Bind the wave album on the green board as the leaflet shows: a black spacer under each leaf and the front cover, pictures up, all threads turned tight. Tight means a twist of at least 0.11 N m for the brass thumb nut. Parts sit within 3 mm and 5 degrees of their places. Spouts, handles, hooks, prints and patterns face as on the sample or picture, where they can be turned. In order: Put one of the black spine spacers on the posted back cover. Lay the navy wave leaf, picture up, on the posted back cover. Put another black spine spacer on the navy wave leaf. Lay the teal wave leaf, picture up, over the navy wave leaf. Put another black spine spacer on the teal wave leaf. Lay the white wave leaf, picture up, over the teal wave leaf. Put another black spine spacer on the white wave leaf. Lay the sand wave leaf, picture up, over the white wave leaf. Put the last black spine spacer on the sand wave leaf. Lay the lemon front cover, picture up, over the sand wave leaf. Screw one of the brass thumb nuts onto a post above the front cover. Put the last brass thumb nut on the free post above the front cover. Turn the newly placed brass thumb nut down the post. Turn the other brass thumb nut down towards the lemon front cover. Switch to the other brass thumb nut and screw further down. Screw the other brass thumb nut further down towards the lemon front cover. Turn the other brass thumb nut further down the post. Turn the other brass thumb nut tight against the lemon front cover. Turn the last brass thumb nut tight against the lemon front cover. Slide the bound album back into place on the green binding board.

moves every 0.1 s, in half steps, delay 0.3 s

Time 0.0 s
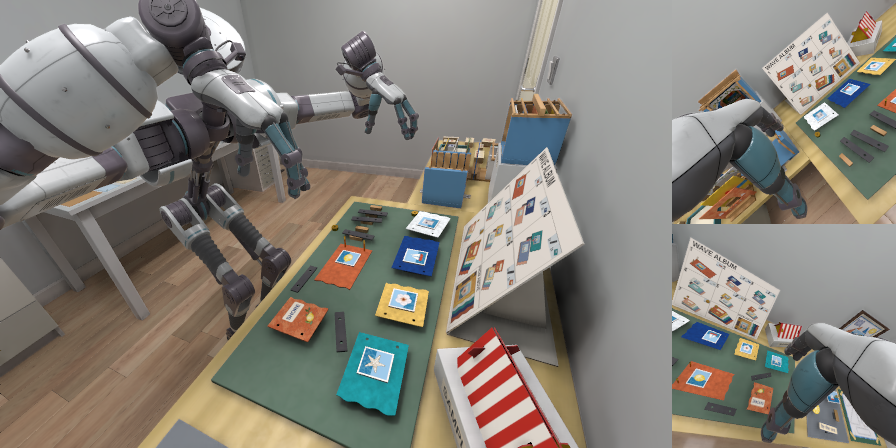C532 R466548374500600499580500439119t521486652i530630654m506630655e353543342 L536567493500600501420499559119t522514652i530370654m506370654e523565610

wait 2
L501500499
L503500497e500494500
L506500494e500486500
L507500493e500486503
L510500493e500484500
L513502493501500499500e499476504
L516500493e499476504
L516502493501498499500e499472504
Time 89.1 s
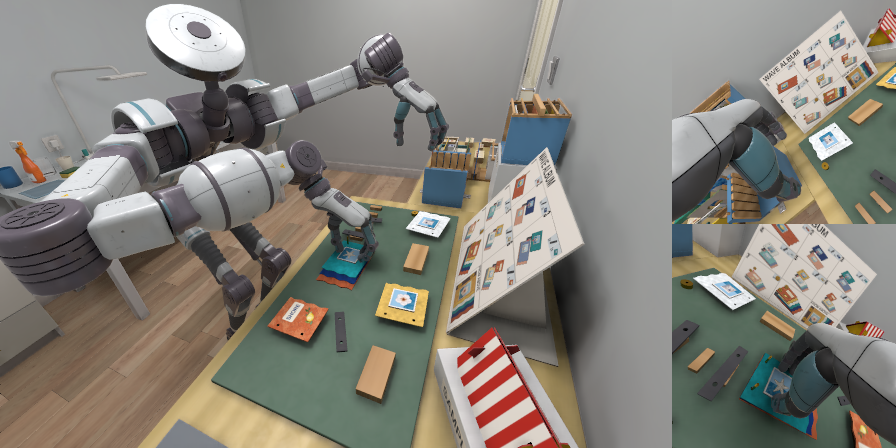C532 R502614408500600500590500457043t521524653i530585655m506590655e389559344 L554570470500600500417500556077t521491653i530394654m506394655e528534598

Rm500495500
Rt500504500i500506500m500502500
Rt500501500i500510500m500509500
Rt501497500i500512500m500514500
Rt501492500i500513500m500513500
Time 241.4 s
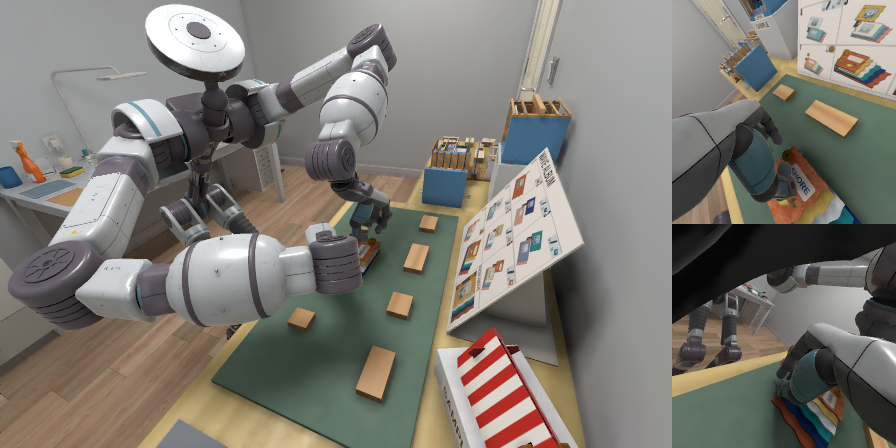C532 R482616398495591542490458590004t521546653i529571655m506570654e383580345 L516612415496600493436492424021t524470633i525413635m509446593e524513497

hold
L501506499t500497500i500503500
L501514499t501495500i501505500
Rt500498500 L501518499i501505500
L501516499t500497500i500505500
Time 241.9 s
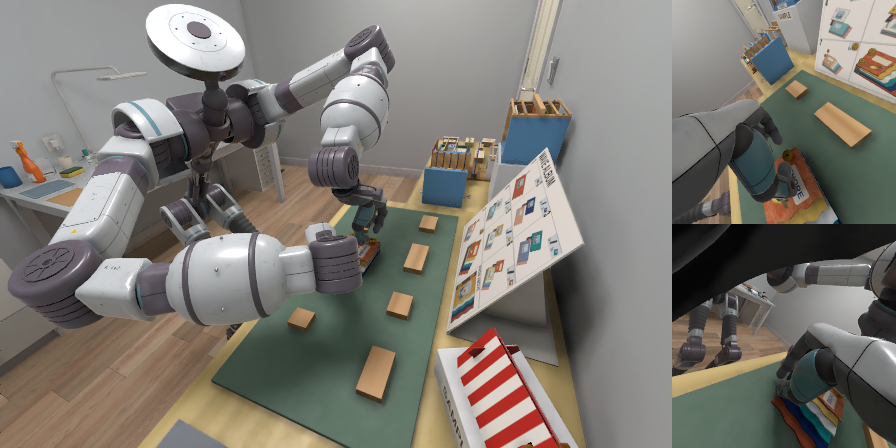C532 R482616398495591542490458590005t521546653i529571655m506570654e383580345 L516612415497600495446495416021t524470633i525413635m509446593e522514493

Li500505500
Lt500499500i501505500
Lt500498500i501505500
Lt500497500i501505500
Lt500497500i499500500
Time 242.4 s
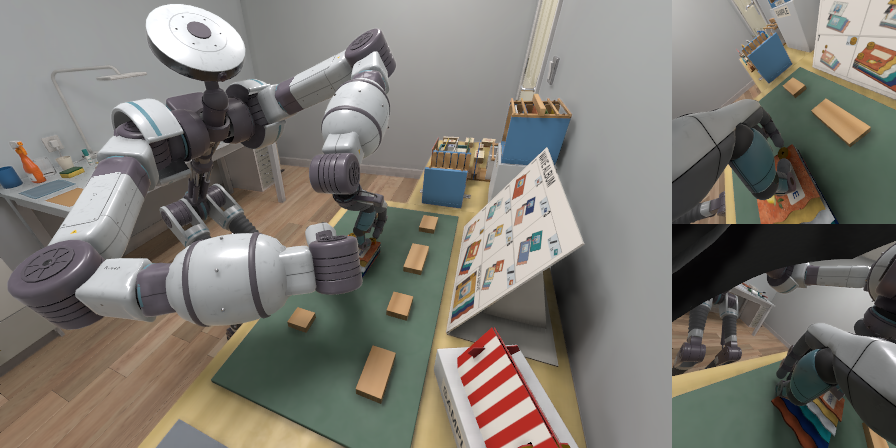C532 R482616398495591542490458590005t521546653i529571655m506570654e383580345 L516616414497600496446495416012t524465633i526420635m509446593e522516492

L500502500500504500500t500497500i500499500
L500502500500522500500t500499500
Rt500499500 L501500501500548500500t501495497i502509496m500500498
L504500501500578500500t501489494i502515493m500501496e509476537
Rt500499501 L506500500500602500500t502483492i503519490
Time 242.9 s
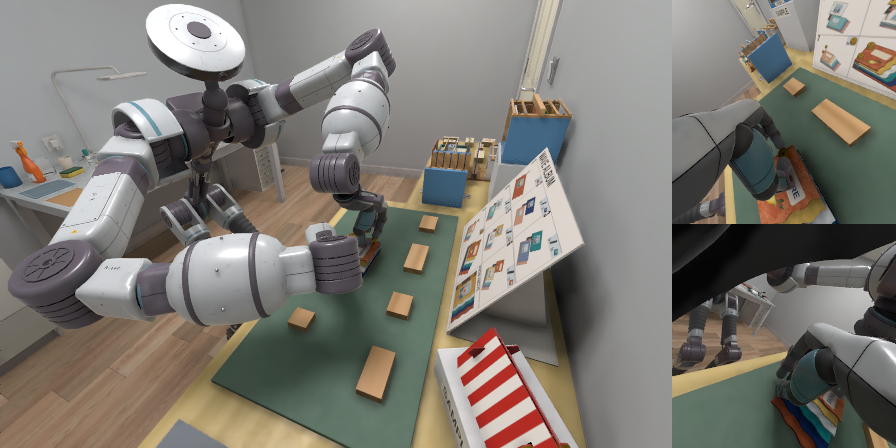C532 R482616398495591542490458590005t521545653i529571655m506570654e383580345 L516616414497600496445495417007t524462634i526423636m509446593e522516493

L504500499499614499500t502481491i504519490m500500496e541508586
L504500499497616500500i504519489m500500496
L506500497497616500500t503479490i504521488m500500496e543516607
Rt499500500 L504500499499616501500m500500496e533506609
L503500497499614501500i504521488m500500496e530512609
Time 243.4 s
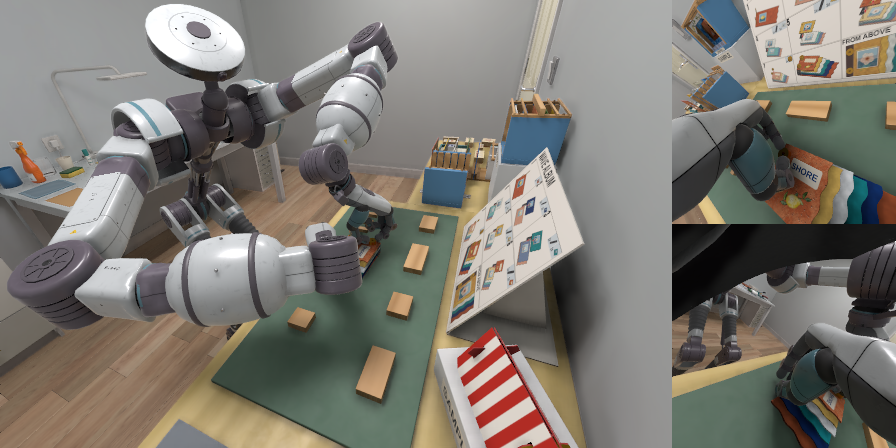C532 R482616398495591542490458590005t522545654i529571655m506570654e383580345 L517616415495600500404495472004t524461633i527426635m509447589e527513504

L503500497499610501500e526518602
L503500497499600501500t506479489m500500497
L501502499497588503500e513518564
Rt500500499 L500502497497578503500m500499498
L500502497499570504500
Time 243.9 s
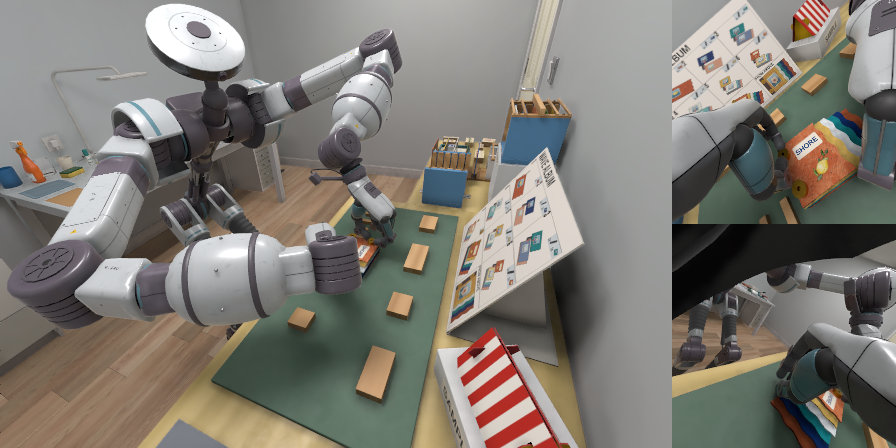C532 R482616398495591542490458590005t521545654i529571655m506570654e383580345 L517616414497600505425494566004t522460633i527426636m509446582e535516529

L500502497500564503500m500498499e506514520
L500502497499560501500
L500502497499560501500e520566520
L500500497500562503500e528610517
L501500499500566503500e527628513
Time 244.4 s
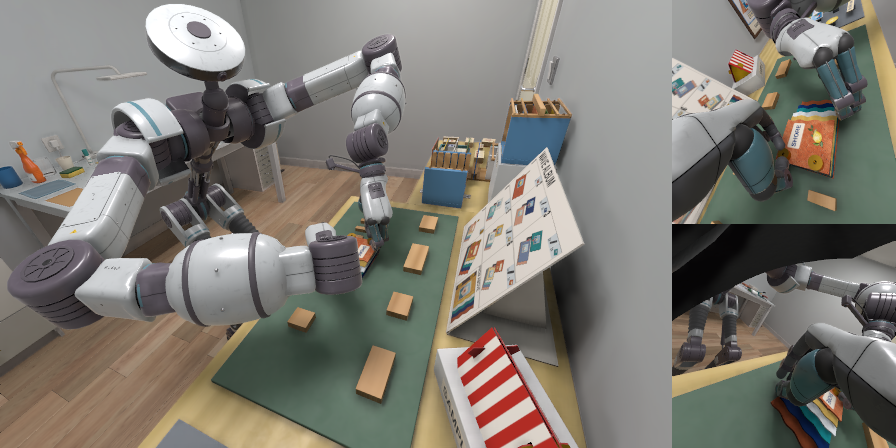C532 R482617398495591542490458590004t521546653i529571655m506570654e383580345 L518616413500600506483494598004t522460633i527426636m509445579e537519540

L499500499500566503500e518626493
L499500499501570501500e510608476
Rt500500501 L499500499501578501500
L496500499501586501500
L496500499501594501500e493534422
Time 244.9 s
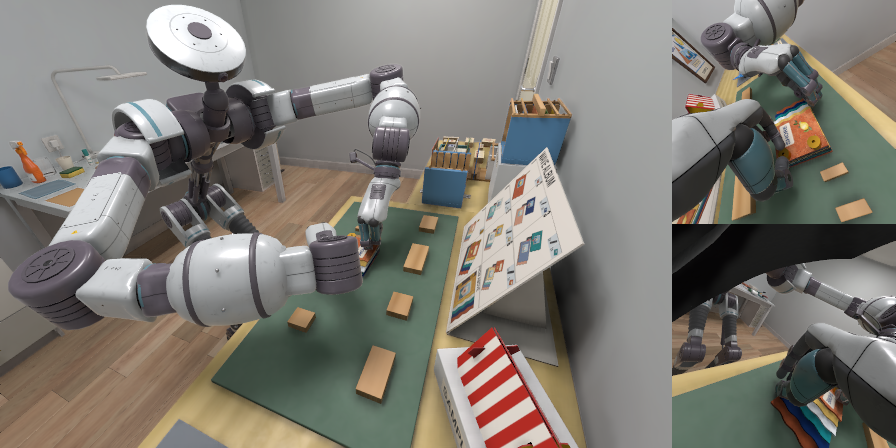C532 R482617398495591542490458590004t521546653i529571655m506570654e383580345 L517616413502600504538495593005t523460633i527426636m509444579e542543542

L494500500503604500500
L494500500501612499500e481514394
L494500500501616499500e475504388
L494502500503616497500e471482390
L496502501503616497500e470476400
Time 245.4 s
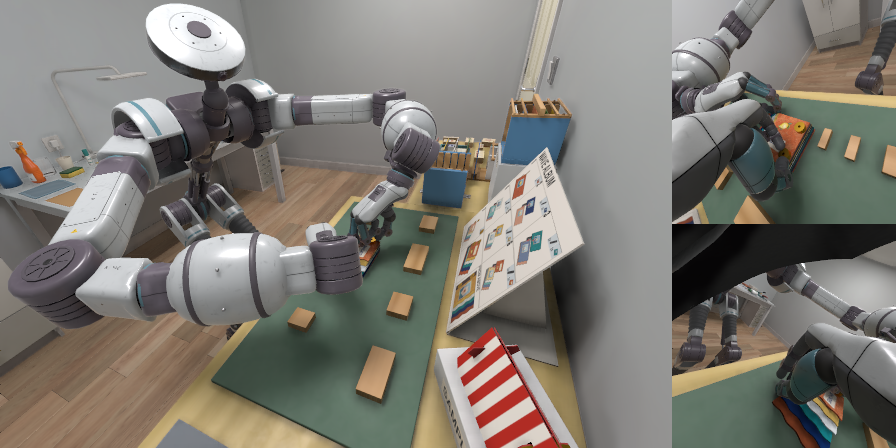C532 R482617398495591542490458590004t521546654i529571655m506570654e383580345 L517616413505600501592495540005t523460633i527426636m509444579e541557528

L496502501504618496500e467456408
L496502501504618496500e463414418
L497502503504618496500e460392429
L500502503501616496500e466410449
L503502503501600496500e472426466
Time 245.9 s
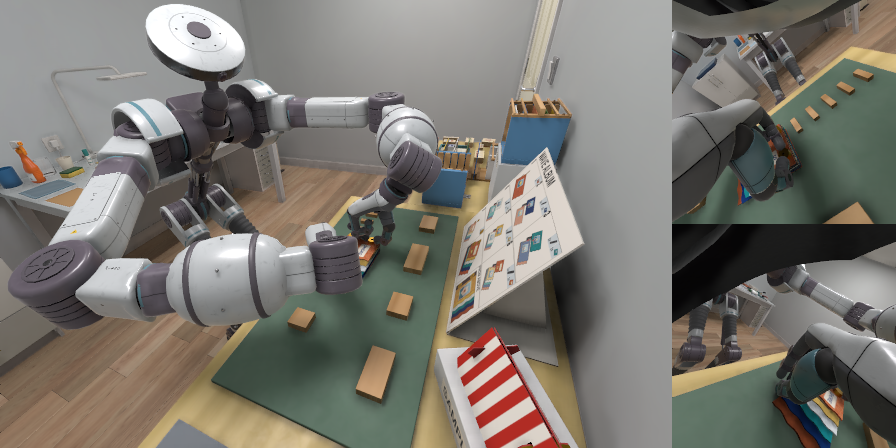C532 R482617398495591542490458590004t521546654i529571655m506570654e383580345 L516616413503600495582495443005t523461633i527426636m509444579e535554504

L503502503501578496500e479446476
L503502500501548496500
hold
hold
L501500501t503480490i504519489m500500499
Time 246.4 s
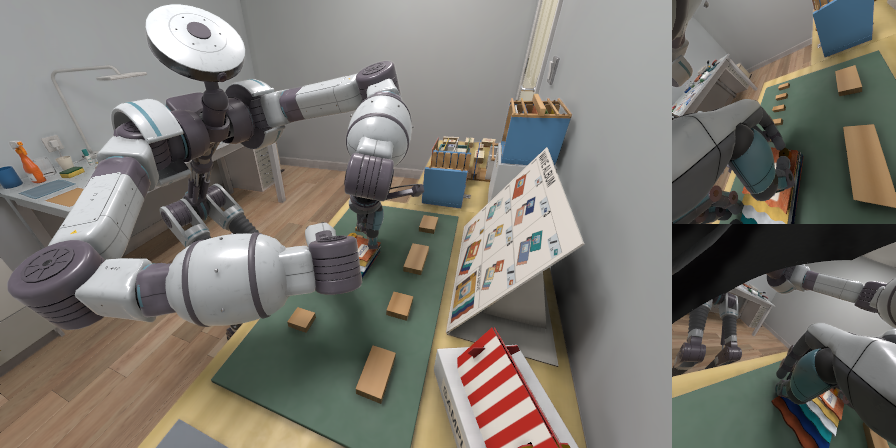C532 R482616398495591542490458590004t521546654i529571655m506570654e383580345 L515616414499600494506494400005t524461633i527426636m509444579e528534493

L501496501t501491496i501509496
L503492500500490500500t500501500i500500501m500500501
L501486499500480500500i500499500m500500501
L500482500496464499500t500501500e504494510
L497482500491448497500t500502500i500497499m500500501e510492521
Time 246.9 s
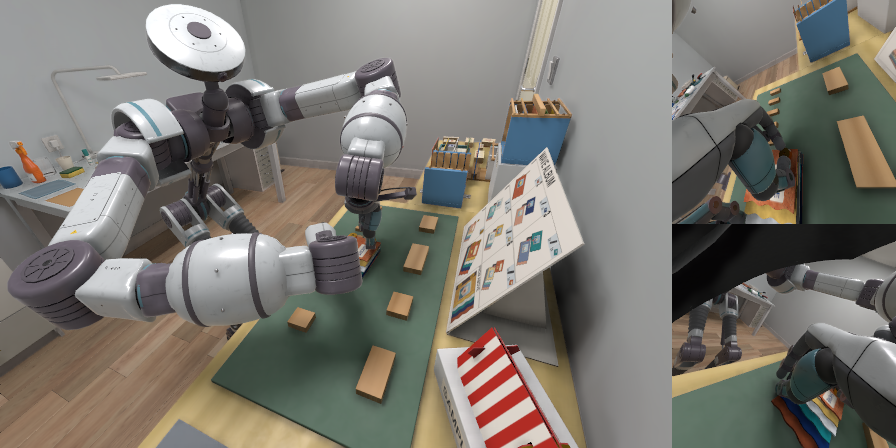C532 R482617398495591542490458590004t522546654i529571655m506570654e383580345 L515616414500600495497495400005t525461633i527426636m509444578e528533493

L497488500489424497500t500505500i499493500m500501506e516498532
L496494501489402497500t500508501i499491499m500502509e521504541
L497496500490390496500t500509501i499490500m500501509
Re500502500 L494496500491388494500t499505500m500500507e524498561
L493498501493388493500e522488564
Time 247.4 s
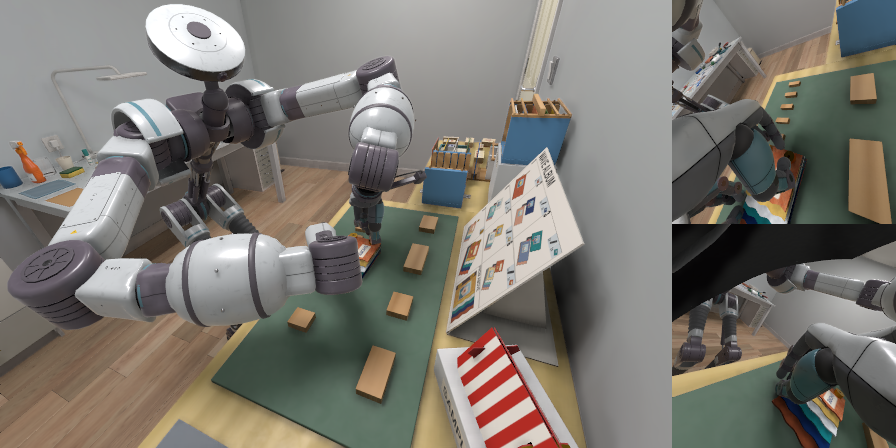C532 R482617398495591542490458590004t522546654i529571655m506570654e383580345 L515612414504599490534489407009t525463633i526423636m509445581e529532496

L492496500494388492500m500500503e517474568
L493496501496388493500
L493498501497388494500e510464569
L493500504499388499500e505456564
L493500504497388500500e499448561
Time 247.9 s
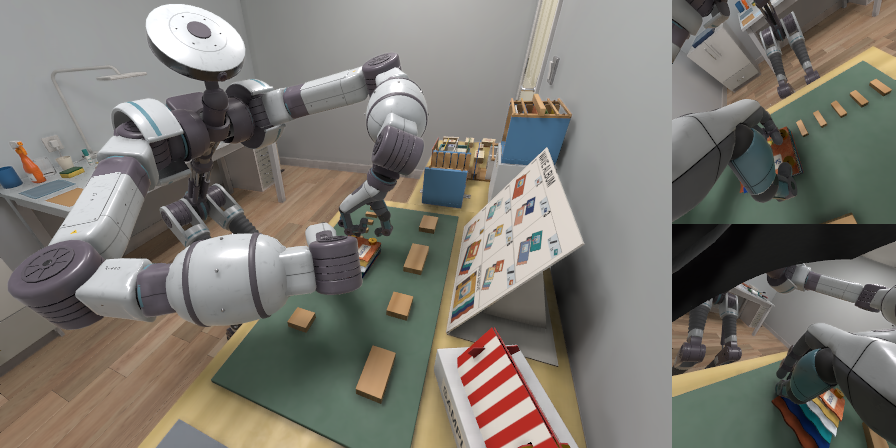C532 R482616398495591542490458590004t522546654i529571655m506570654e383580345 L514611414520598496595479476021t524471634i525413636m509446592e534529510

L494500506497394500500e492438557
L493500507497400500500e480424543
L494500509497404500500e468408527
L493502507497410500500e455398509
L494500509497416500500e439388490
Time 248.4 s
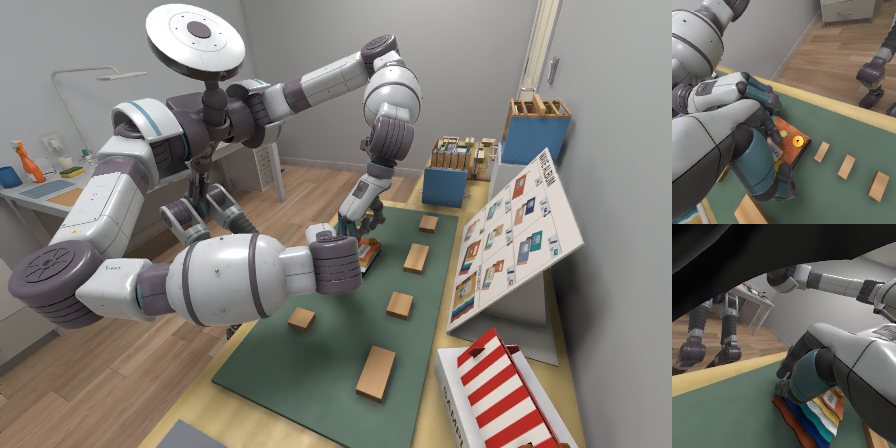C532 R482617398495591542490458590004t522546654i529571655m506570654e383580345 L513611415518597516573476564021t524471634i525413636m509446593e534517524

L494502509499426499500e431392473
L496502507499436499500
L496502507500442497500e446434472
L496500507500442497500e473468490
L497500509499440499500e492490500
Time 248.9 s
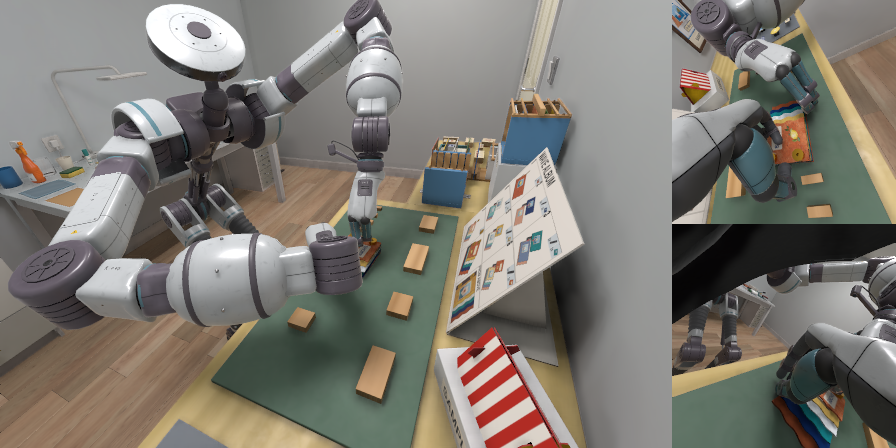C532 R482617398495591542490458590004t522546654i529571655m506570654e383580345 L510611417501597523508477597021t524471634i525413636m509446593e522492525

L497500506499436499500e499496501
L496500507500434500500e506508500
L492500506499426499500e521528501
L493500507497418497500e537548505
L493498507497410494500e544564496
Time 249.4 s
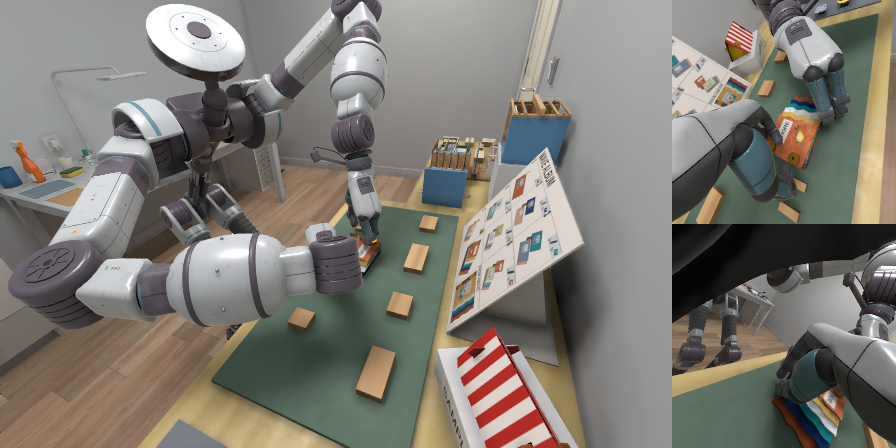C532 R483616398495591542490458590004t522546654i529571655m506570654e383580345 L509611419490597520457477588021t524471634i525413636m509446593e515484522

L490502510497402494500e548586480
L487502507497396492500e548602463
L487504507500392489500e544618445
L489504506501388487500e517586424
L487506504506388489500e488542410
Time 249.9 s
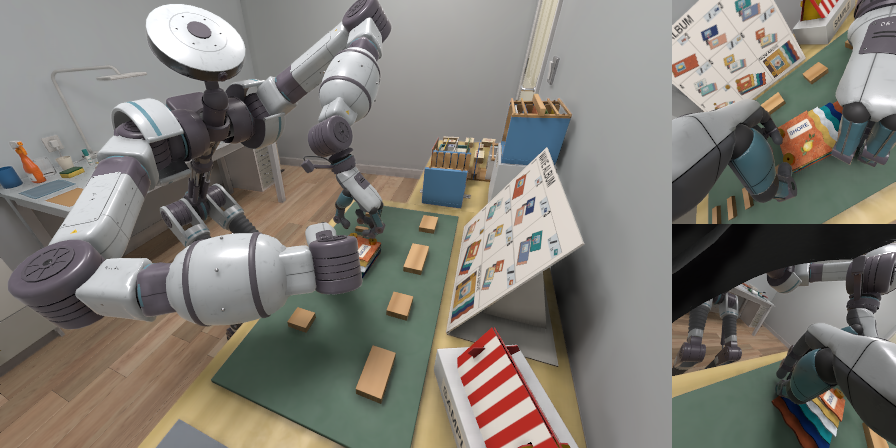C532 R482616398495591542490458590004t522546654i529571655m506570654e383580345 L506611421481598507409480536021t524471634i525413636m509446593e524497521

L484504501507396490500e464500405
L486504500510414490500e463488421
L492504500510440493500e470494439
L497504500507468496500
hold
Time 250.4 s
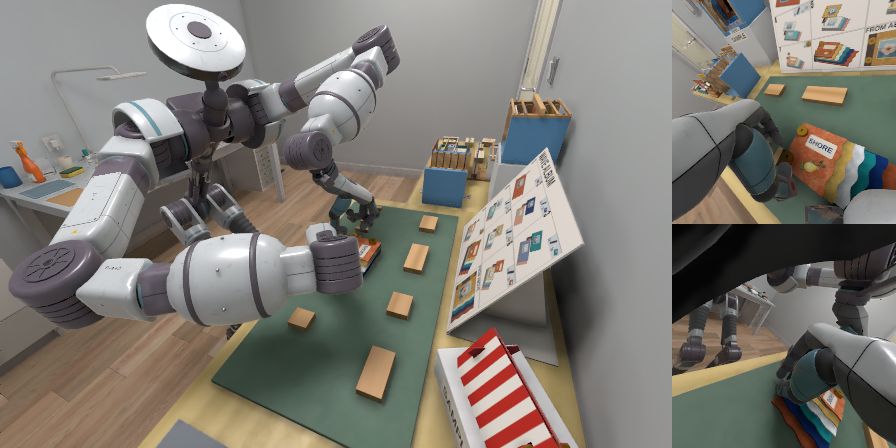C532 R482616398495591542490458590004t522546654i529571655m506570654e383580345 L504612421491599493417489446021t524471634i525413636m509446593e527513505

hold
L499500501
hold
Lt501499500i500501500
L503500503t500495500i500505500
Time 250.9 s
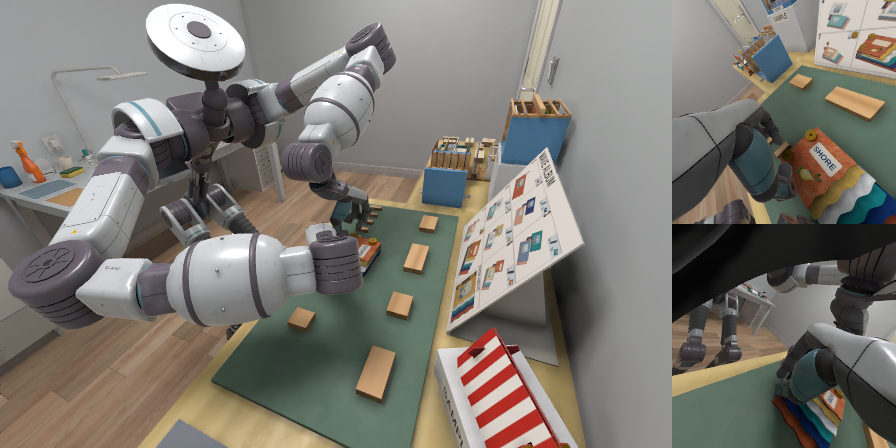C532 R482617398495591542490458590004t522546654i529571655m506570654e383580345 L504612421497600496435495424021t524471634i525413636m509446593e523512497

L507500504t500496499i500504499m500500499
L507504504t500500499i500501500m499500500
L503510503t500499500i500501500
L500516500t501498499i501504499m500500499
L500516500t500501500i500501500m501500500
L500512500t500499500
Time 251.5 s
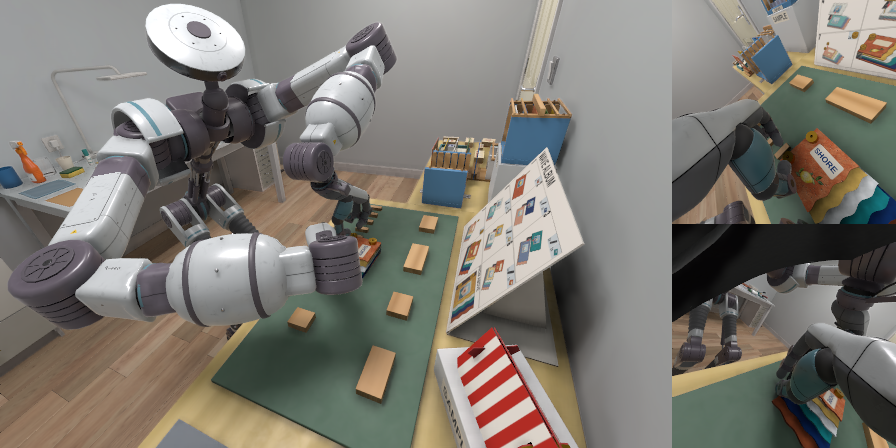C532 R482616398495591542490458590004t522546654i529571655m506570654e383580345 L505613422497600496435495424016t524468633i526417635m509446593e524512498

Lm500500501
hold
hold
Li500501500
Lt500496500i501504500
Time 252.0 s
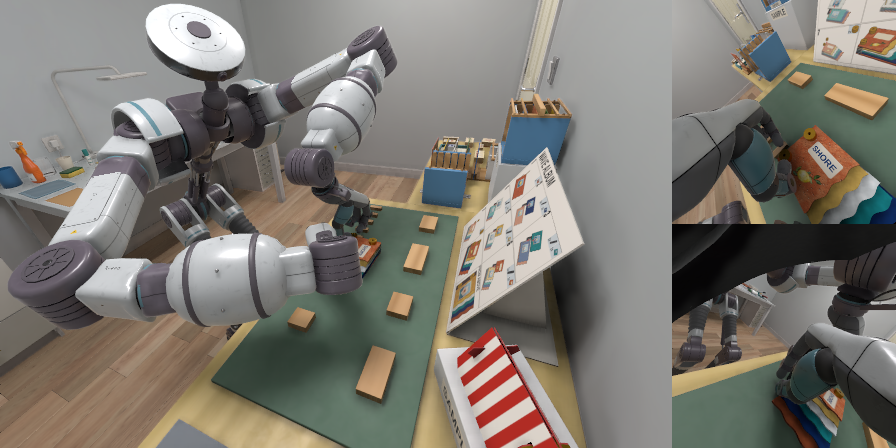C532 R482617398495591542490458590004t522546654i529571655m506570654e383580345 L505616422497600496435495424014t524467633i526418635m509446593e524514497

Lt500495500i501505500
Lt500501500i501505500
Lt500502500i500505500
Li500505500
Li500505500
Li501505500
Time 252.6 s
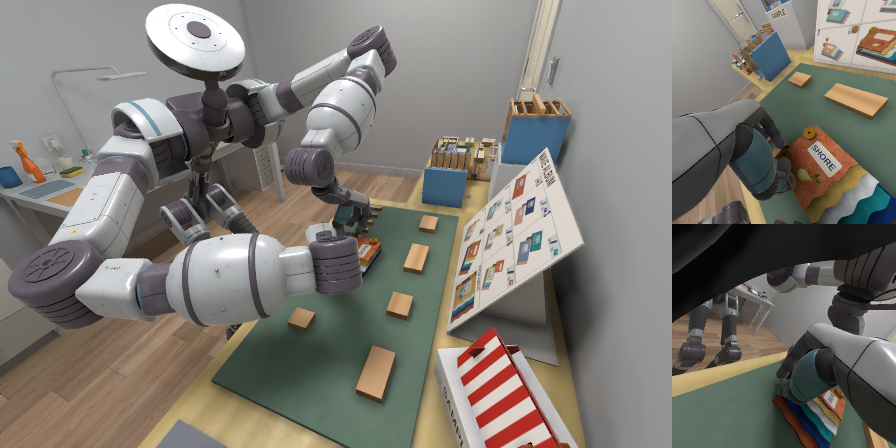C532 R482616398495591542490458590004t522546654i529571655m506570654e383580345 L505615422497600496435495425009t524464633i527423635m509446593e524514497

Lt500499500i500501500
Lt500493498i501505497m500500498
Lt501485494i502512493m500501496
Li502512493
Lt502486495i503513494m500500496
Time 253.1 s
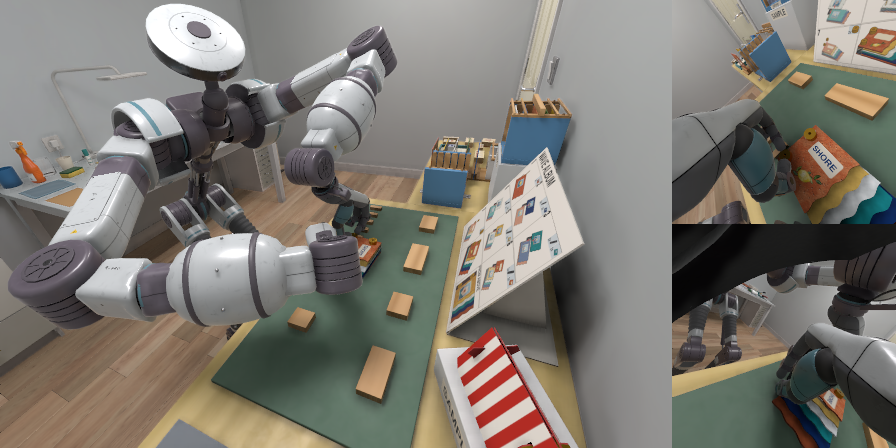C532 R482617398495591542490458590004t522546654i529571655m506570654e383580345 L505616422497600496435495424008t524465633i527428636m509446593e524514497

L500500500500516500500i503514493m500500496
L503502500500536500500t502485494m500500496
L503502500500566500500i501515492m500500496e507486530
L504502499500590500500t502485493i501515491m500500496
L503502500500606500500t502484493m500499497e531504573
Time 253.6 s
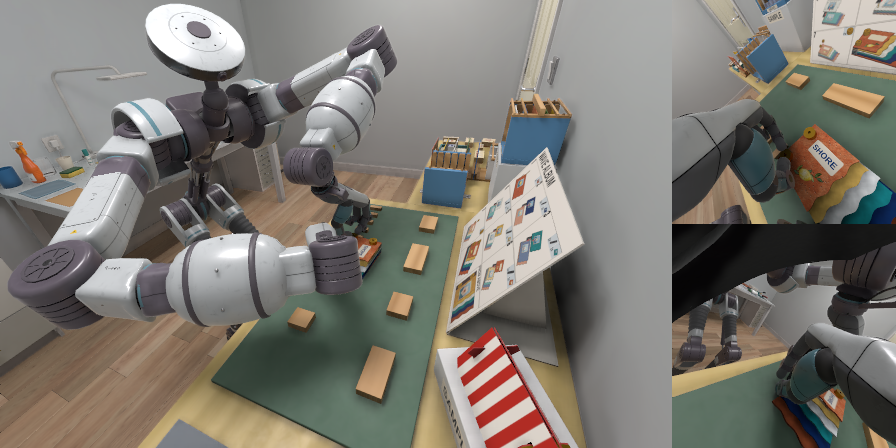C532 R482617398495591542490458590004t522546654i529571655m506570654e383580345 L505615422497600496429495429005t524463633i529429636m509446587e524514497

L504502499500610500500i503516491e543524590
L504502499499610501500t502483492i503517490m500499499
L503502497499610501500e535516607
L500504497499610501500t503482491i499517489m500499499e529512610
L500504497499610501500e523518605
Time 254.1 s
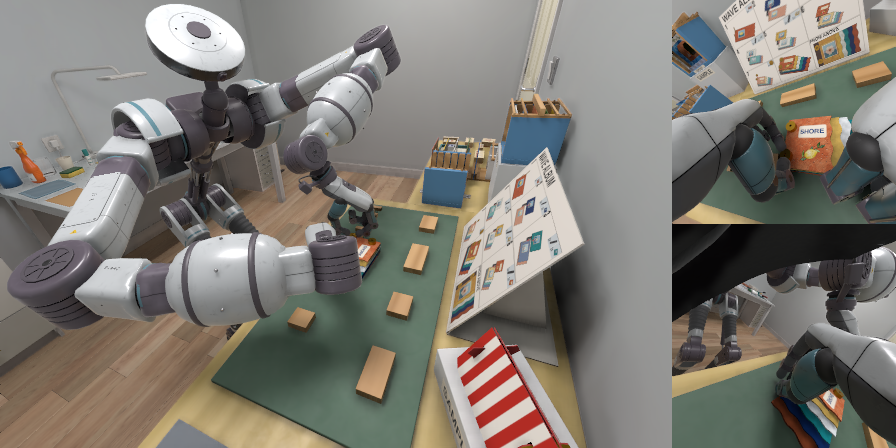C532 R482616398495591542490458590004t522546654i529571655m506570654e383580345 L506615422495600501400495504005t524462633i530429636m509445582e529514511

L501504499499602501500t504481491i499518488e519518595
L501504499499594501500
L501504499499586501500e507510558
L500504500499576501500t504479490i504520487m500500499
L500504500499566501500
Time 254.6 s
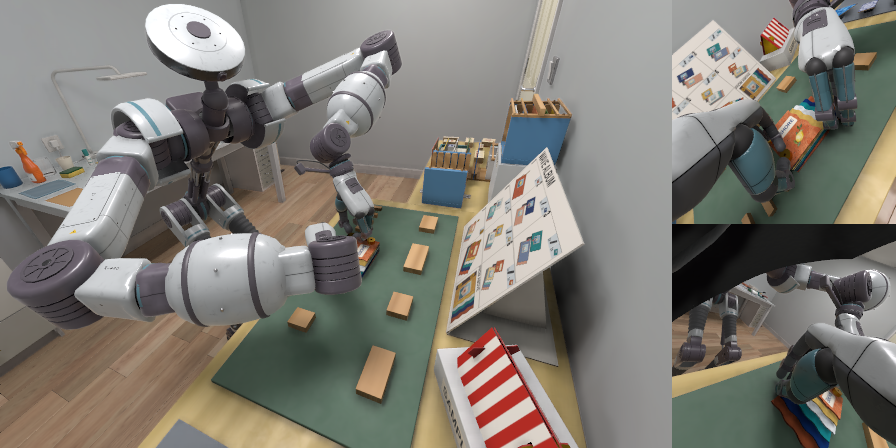C532 R482616398495591542490458590004t522546654i529571655m506570654e383580345 L506616421498600506443494582005t524462633i527429636m509444581e535517535

L500504500499562504500e503508517
L500504500499560504500e510530516
L499504499499560501500e521570518
L500502497499560501500e528608517
Re500500500 L500502500500560503500t503478489m500500499e526618508
